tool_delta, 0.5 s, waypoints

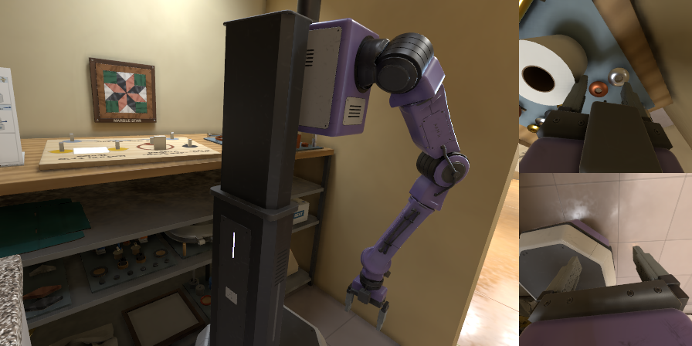R 388 660 728, 0 100 0, 73 0 -68, 94. L 187 148 1513, -1 100 0, 99 1 -14, 63. Base. Camera 1082, 2 27 96, 100 -7 0

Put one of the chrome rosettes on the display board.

R501499500 L494527526499500500501 B500500500
